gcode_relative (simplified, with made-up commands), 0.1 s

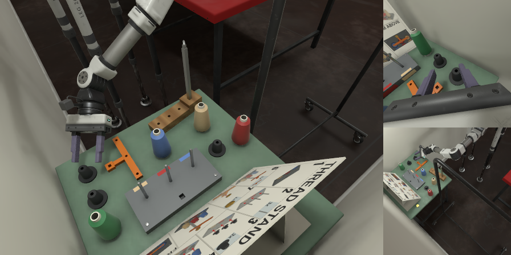R 677 -496 850, 57 -66 -49, -75 -66 0, 56. Base. Camera 1135 -504 1379, -46 41 -79, 72 69 -7

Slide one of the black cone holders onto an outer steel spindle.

G91 G1 X-5.0 Y-1.6 Z-3.3 A0.0 B-0.1 C-0.8 S55.8
